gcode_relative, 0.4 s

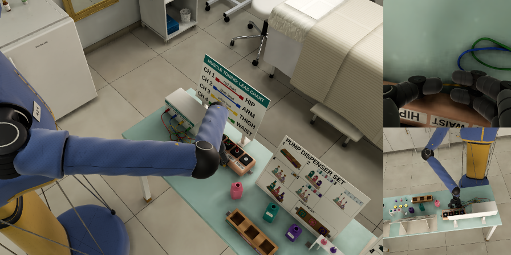R 819 -130 841, 5 -11 -99, -41 90 -12, 12, tips 0 -18 159, 15 16 160, -15 16 160. Base. Camera 343 -920 2337, 24 55 -80, 92 -39 0

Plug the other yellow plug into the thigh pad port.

G91 G1 X1.4 Y1.5 Z-9.3 A0.0 B0.0 C0.0 S12.1
